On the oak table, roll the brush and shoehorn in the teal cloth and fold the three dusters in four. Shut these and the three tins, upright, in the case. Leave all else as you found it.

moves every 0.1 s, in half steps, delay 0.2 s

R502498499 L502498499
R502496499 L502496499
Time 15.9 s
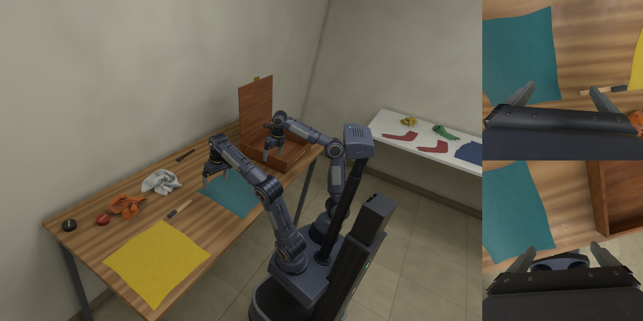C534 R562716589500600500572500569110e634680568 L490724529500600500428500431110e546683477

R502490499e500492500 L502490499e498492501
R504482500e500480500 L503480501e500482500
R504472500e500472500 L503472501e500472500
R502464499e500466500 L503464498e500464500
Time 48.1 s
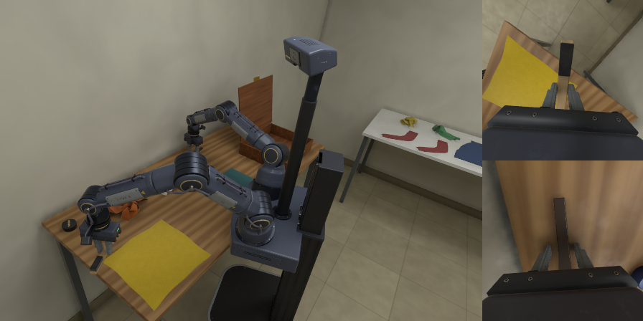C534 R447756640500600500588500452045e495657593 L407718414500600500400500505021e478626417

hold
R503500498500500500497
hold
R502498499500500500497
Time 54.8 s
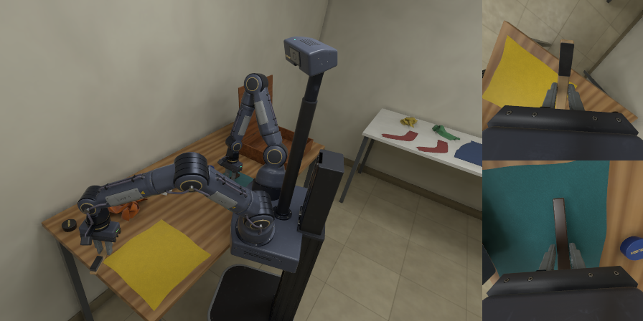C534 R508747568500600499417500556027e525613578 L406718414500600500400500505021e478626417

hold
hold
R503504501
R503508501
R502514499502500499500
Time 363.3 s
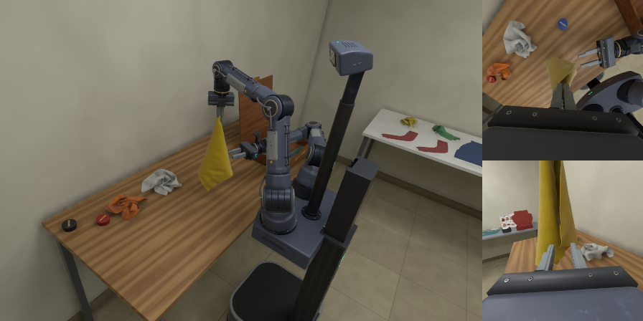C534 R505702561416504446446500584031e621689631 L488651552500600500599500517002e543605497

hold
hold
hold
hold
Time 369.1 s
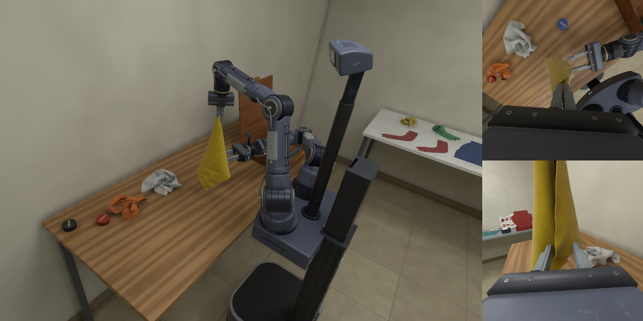C534 R495702554417504445445501584040e609699630 L488651552500600500599500517002e543605497

hold
hold
hold
hold
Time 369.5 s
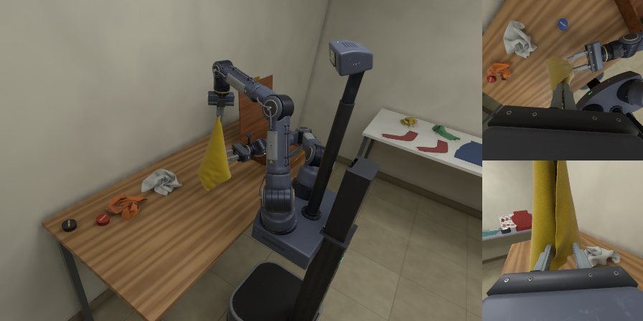C534 R495702554417504445445500584040e609699630 L488651552500600500599500517002e543605497

hold
hold
hold
R501498495501500502486
R501498490501500502473
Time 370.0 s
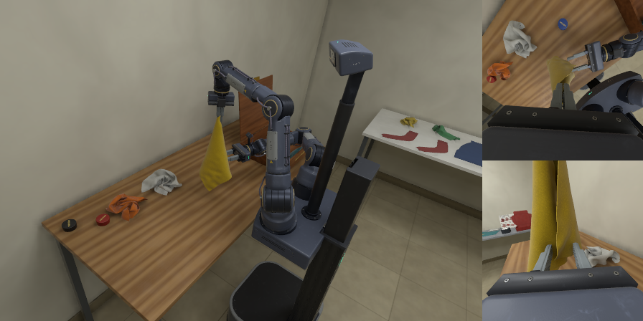C534 R495702554417504445445501584040e609699630 L488651552500600500599500517002e543605497

R503500489
R503500489500500500460
R501500490
R500498488
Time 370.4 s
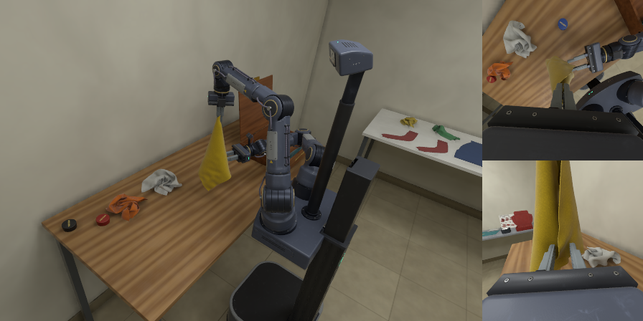C534 R495702553417503445445500584021e608701630 L488651552500600500599500517002e543605497

hold
hold
hold
hold
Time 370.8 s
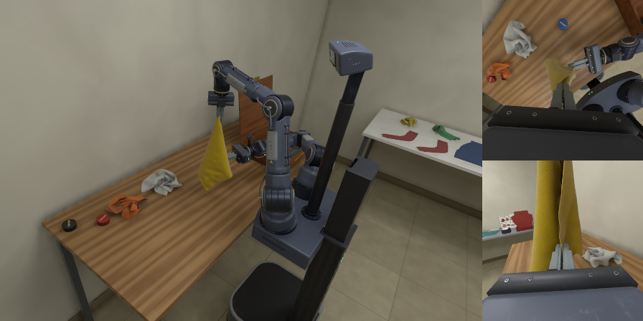C534 R495702552417503445445500584002e608703629 L488651552500600500599500517002e543605497

hold
hold
hold
hold
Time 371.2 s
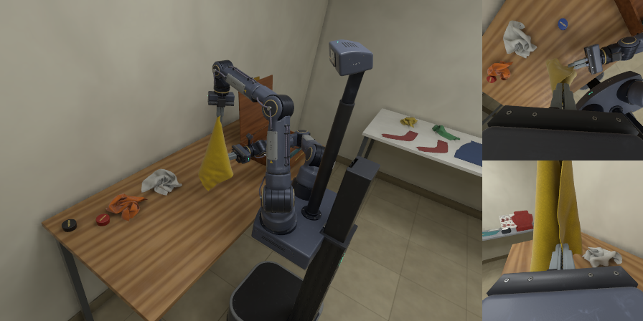C534 R495702552417503445445500583002e608703629 L488651552500600500599500517002e543605497

hold
hold
hold
hold
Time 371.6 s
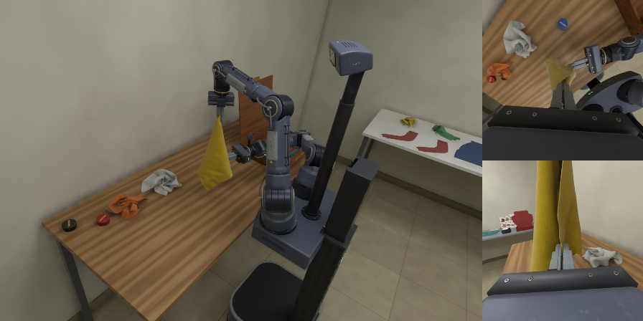C534 R495702552417503445445500583002e608703629 L488651552500600500599500517002e543605497

hold
hold
hold
hold
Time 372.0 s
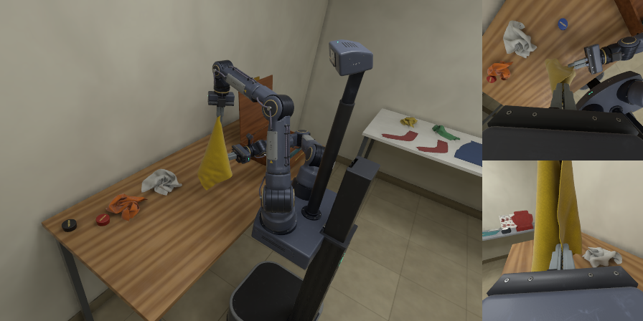C534 R495702552417503445445500583002e608703629 L488651552500600500599500517002e543605497

hold
hold
hold
hold
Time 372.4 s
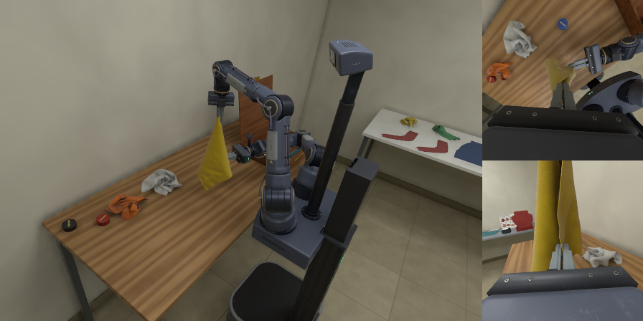C534 R495702552417503445445500583002e608703629 L488651552500600500599500517002e543605497

R505496501502498496500 L501498497500522500500
R508494507505496493500 L501498497500546500500
R509494508507494492500 L501498495501562502500
R507492508508494493500 L501498495501570502500
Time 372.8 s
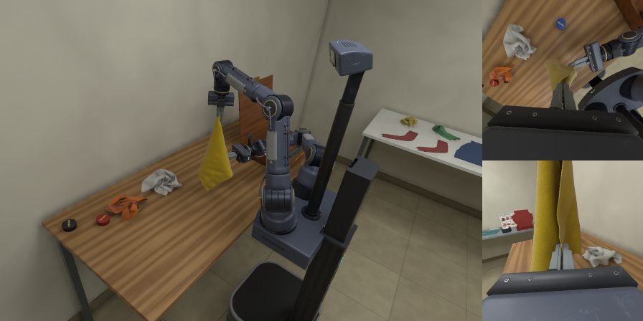C534 R496701553417505444444500583002e608701630 L488651552500600500600500506002e542605497

R507492508508494493500 L502498496500578500500
R508492509507496492500 L501500497499582498500
R508494509507494492500 L501500497500588500500
R508494509507494492500 L501498497500592500500
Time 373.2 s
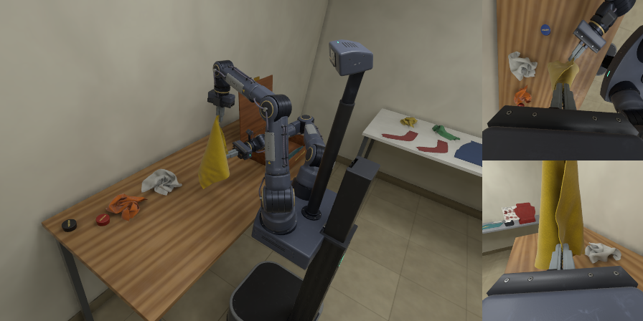C534 R497700555420513441441499581002e608681632 L488651552500600500589500455002e540605494

R508492509508494493500 L502498496500596500500
R508492509508496493500 L501498497500600500500
R508492509507496492500 L501498497500600500500
R508492509507494492500 L501500497500602500500
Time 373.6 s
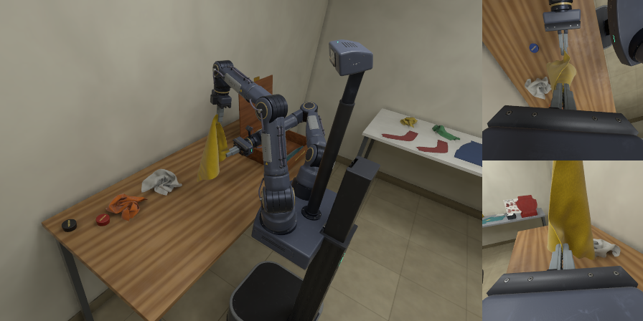C534 R499699557423520439438499578002e608661629 L488651552500600500540500408002e536604491

R509492508508494493500 L502500496500602500500
R509492508508494493500 L500498496500602500500
R508494509505494493500 L501498497500596500500e489502497
R508494509505496493500 L501498497500594500500
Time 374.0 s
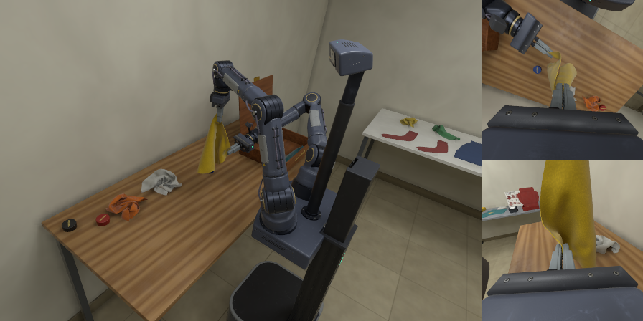C534 R501697560427528438435499576002e607645623 L488651552500600500466500406002e532604488

R510494510507496492500 L503500498500592500500
R510492510508494493500 L502498496500586500500
R508492509508494493500 L501498497500580500500
R508492509507494492500 L501498497500574500500
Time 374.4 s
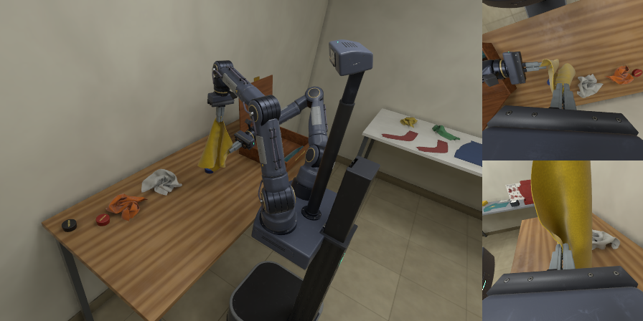C534 R502696563431534437432500574002e607635617 L488651552500600500415500448002e530605486

R509492511507494492500 L501500497500566500500
R509492511507494492500 L501500497500558500500
R506492510512496489500 L500500496500538500500
R502492511517496485500 L500502496
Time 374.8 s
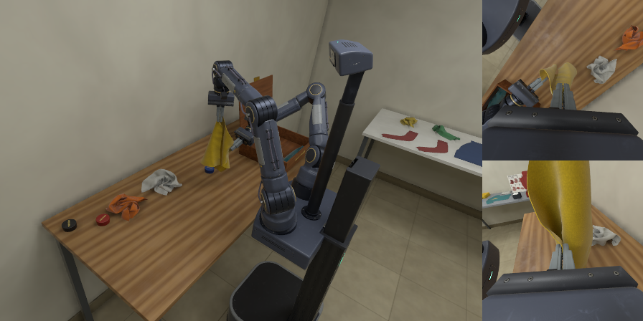C534 R504695566436542435429500570002e606626610 L488651552500600500400500502002e527605485

R501490509521496485500 L497506490501506502500
R501490509521496485500 L493512488501506502500
R502490511520496483500 L489516485500510500500
R501490513520496483500 L485520483500510500500
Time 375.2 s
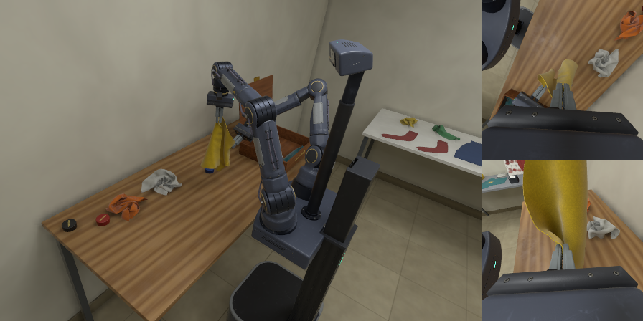C534 R504693568443557441427499568002e604618601 L487653551500600500401500511002e526605483

R501490513520496483500 L484524481500512500500
R500490512520498483500 L484526477500514500500
R502490511520498483500 L481528476500516500500
R503490512519496484500 L480530474500518500500
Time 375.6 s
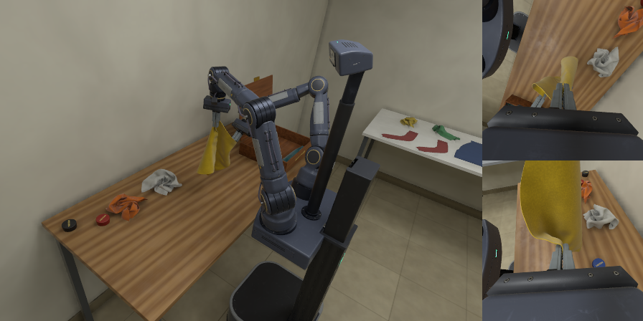C534 R504691571452570448425498566002e602615596 L484657548500600500402500518002e525605482

R503490512520496486500 L478534474500518500500
R501490513521496485500 L478534474500518500500
R501488513520496483500 L477534472501518502500
R503488512520496483500 L478534474501518502500
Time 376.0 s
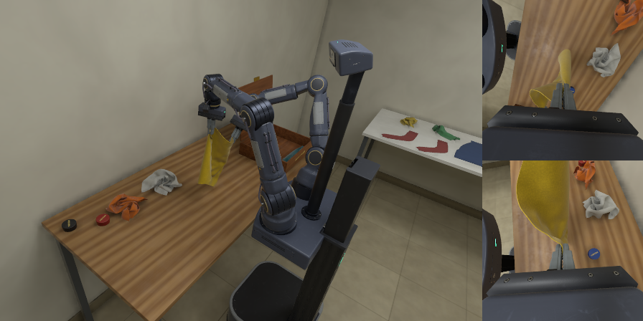C534 R504689574462582458424497564002e600612592 L479665543500600500405500531002e524605478

R503488512520496483500 L479534473500518500500
R504488514520496483500 L480532474500516500500
R504488514519496484500 L480528477500516500500
R504488514519496484500 L482526478500516500500
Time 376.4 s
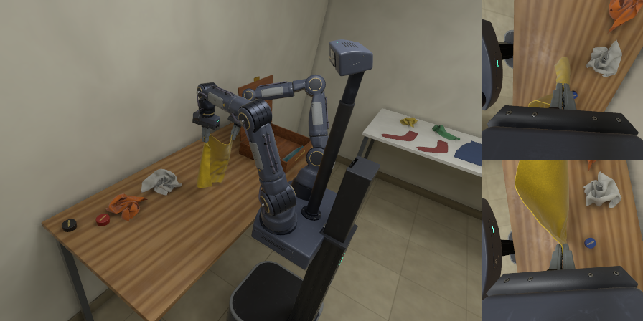C534 R504687577474592470422498562002e596611588 L474672537500600500410500543002e521605475

R502488515520496483500 L486526480500514500500
R501488513520496483500 L487522482501512502500
R504486514520496483500 L489518485501510502500
R504486514521496485500 L491512489500508500500
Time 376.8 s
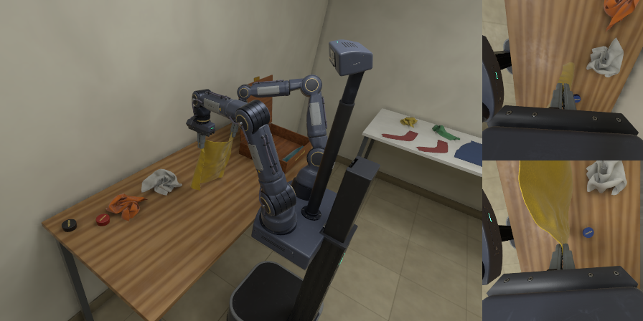C534 R505684581487598484419499559002e589611585 L470679533500600500415500553002e519606473

R504486514520496483500 L495508491
R504486514519496484500 L497504495500502500500
R502490508511498491500 L501502497
hold
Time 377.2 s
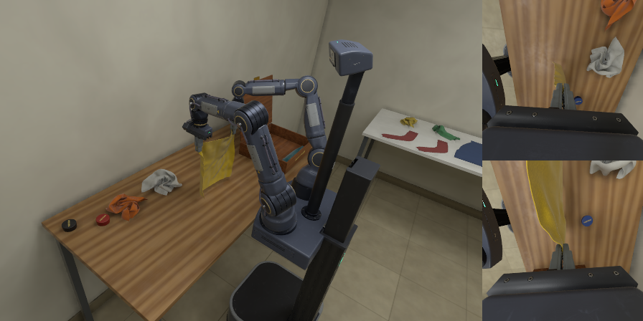C534 R505682584498600497418500557002e585611582 L468681531500600500417500556002e518606473

hold
hold
hold
hold
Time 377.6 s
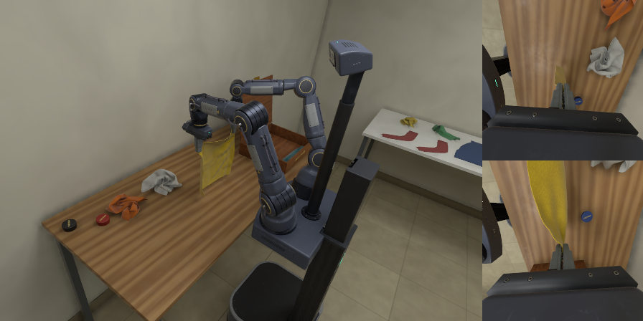C534 R505681585500600500418500557002e583611581 L468681531500600500417500556002e518606473

L503498501
hold
hold
hold
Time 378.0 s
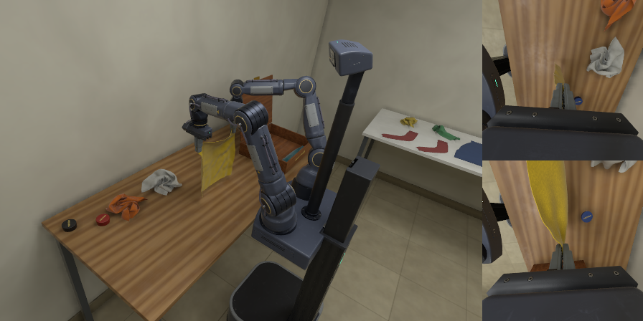C534 R505681585500600500418500557002e583611581 L468681531500600500417500556002e518606473

hold
hold
hold
hold
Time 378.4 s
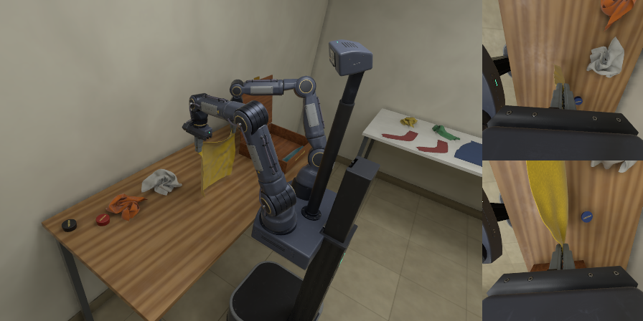C534 R505681585500600500418500557002e583611581 L468681531500600500417500556002e518606473

hold
hold
hold
hold
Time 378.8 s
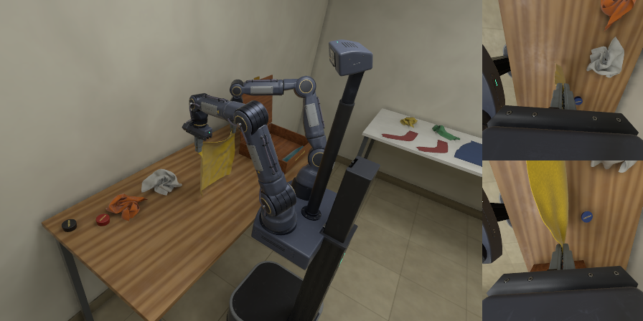C534 R505681585500600500418500557002e583611581 L468681531500600500417500556002e518606473

hold
hold
hold
hold
